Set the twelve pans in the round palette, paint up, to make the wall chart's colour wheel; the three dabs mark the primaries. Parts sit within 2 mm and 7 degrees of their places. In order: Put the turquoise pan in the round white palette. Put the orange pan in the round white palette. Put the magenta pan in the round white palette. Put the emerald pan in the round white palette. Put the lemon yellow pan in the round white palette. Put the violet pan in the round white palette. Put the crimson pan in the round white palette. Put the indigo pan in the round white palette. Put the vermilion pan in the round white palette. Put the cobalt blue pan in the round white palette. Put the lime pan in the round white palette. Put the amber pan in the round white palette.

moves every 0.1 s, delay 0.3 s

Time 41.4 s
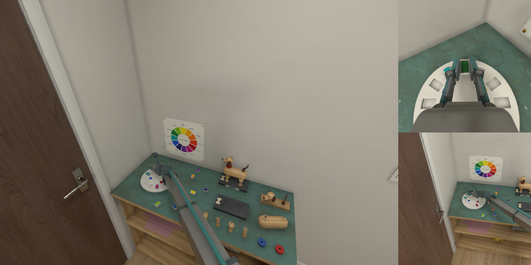C530 R419706482448551569580500560019e458672421

hold
hold
hold
R501503500
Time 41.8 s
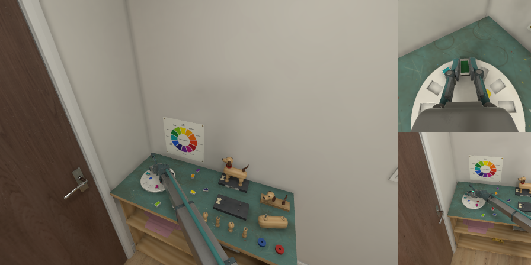C530 R418709483451554568581499559019e456673422

R501507501
R501509501
R500510501
R500508500
R500507500
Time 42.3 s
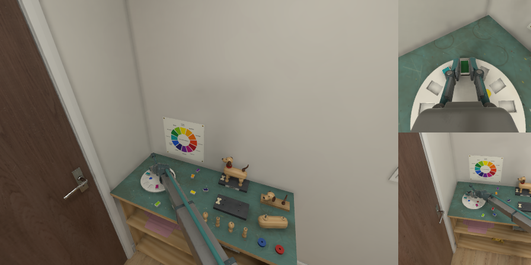C530 R418710483451555568581499559019e456674423

hold
hold
hold
hold
